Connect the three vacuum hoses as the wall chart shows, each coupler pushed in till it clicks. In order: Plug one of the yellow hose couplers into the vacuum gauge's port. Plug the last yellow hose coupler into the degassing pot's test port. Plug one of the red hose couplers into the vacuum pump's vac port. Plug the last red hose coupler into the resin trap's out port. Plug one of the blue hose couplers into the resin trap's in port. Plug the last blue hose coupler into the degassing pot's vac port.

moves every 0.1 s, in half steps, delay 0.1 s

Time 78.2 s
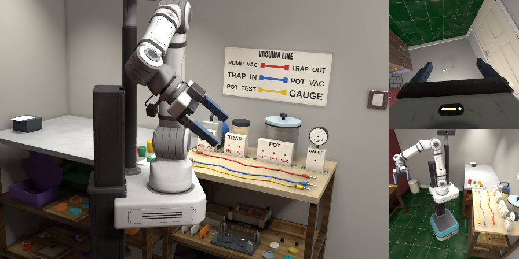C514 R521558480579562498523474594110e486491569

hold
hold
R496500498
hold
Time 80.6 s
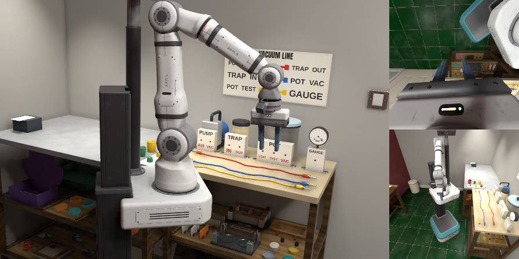C514 R565593560507600498404507526036e481491575

R565546591469424497500
R566548594472426494500
R568548595473428493500
R571550598476430490500
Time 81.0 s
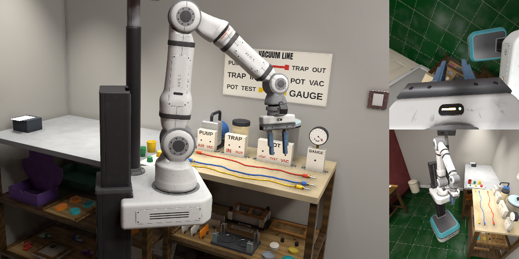C514 R577603579515597481404509473036e496492576

R572552601478434490500
R571556603482438490500
R572560605486444492500
R571564607491450496500
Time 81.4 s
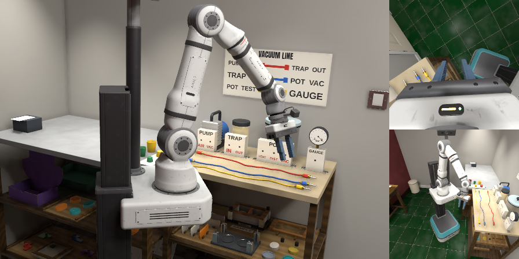C514 R591613600530592477427507433036e514495587

R570570609493458497500
R569576608494468499500
R564582604496476500500
R557588590498482504500
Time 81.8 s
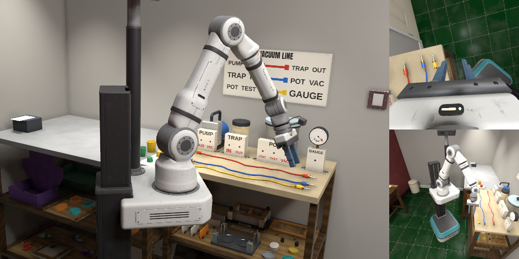C514 R604628622537591480447503415036e532506602

R547588573498488504500
R531570548498494504500
R517550527498496504500
R506526511
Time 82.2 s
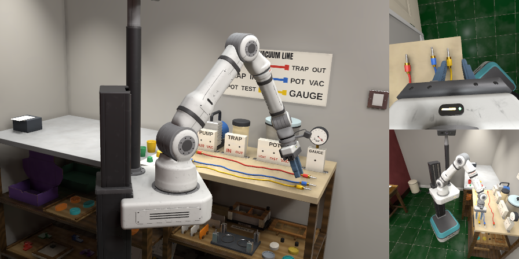C514 R611644635535592481453500412036e543517612

R503512503
hold
hold
hold
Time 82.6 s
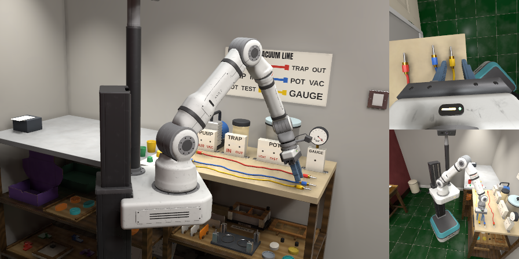C514 R612646636535592482454500411036e545518613

R501508503
R504520506
R508536508
R508544508501498498500
R507540505
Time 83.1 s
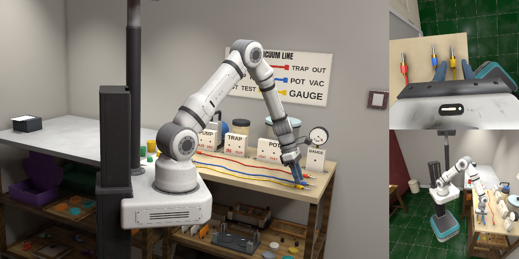C514 R613651637535592482454500411036e548523616

R504530502
R502516501
hold
R500500500500500500464
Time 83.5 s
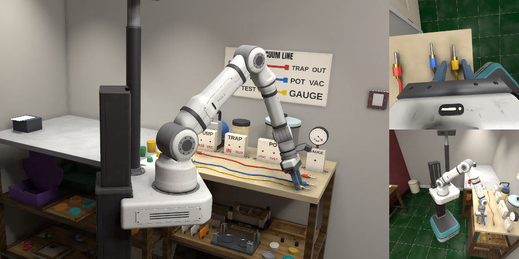C514 R614656637536592482455501411036e550525617

hold
hold
hold
hold
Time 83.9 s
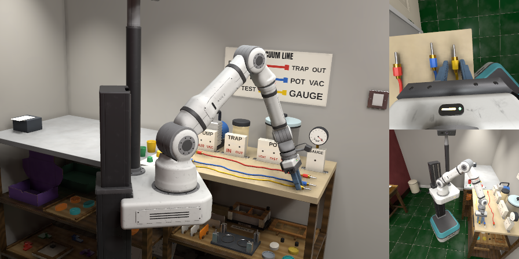C514 R614656638536592483455501411019e550525617

hold
hold
hold
R506484496
R514464493
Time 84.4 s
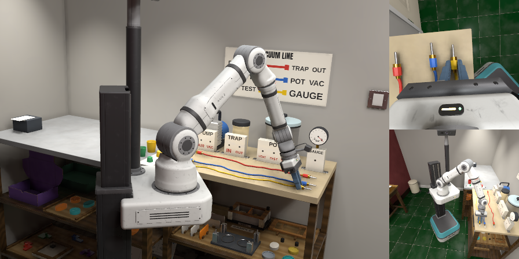C514 R614656637536592482455500411016e550525616

R532432492
R547412497
R570406509
R588418523
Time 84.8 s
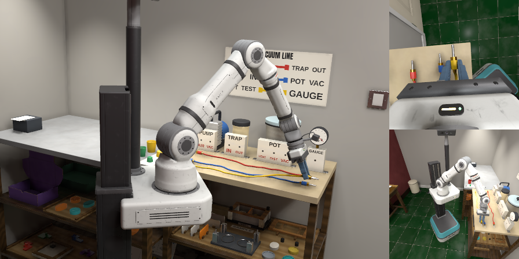C514 R623640637536592482455501411016e547520611

R603450545499498502500
R605480559500490500500
R583500560500470500500
R556506551501450498500
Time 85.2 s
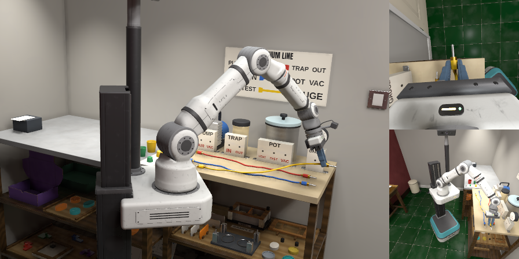C514 R643634647536592485463500407016e555529614

R531508540501438498500
R519510537500434500500
R508514536500434500500
R500514535502436501500
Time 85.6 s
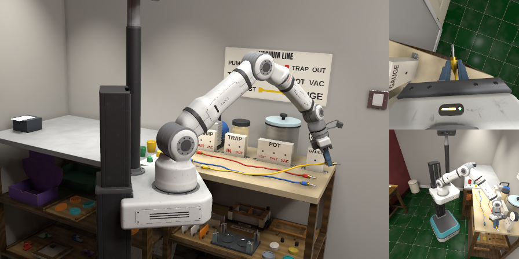C514 R648635656540592502506500400016e557531614

R490514533502436501500
R486514533502434501500
R479514532500434500500
R474514530500434500500
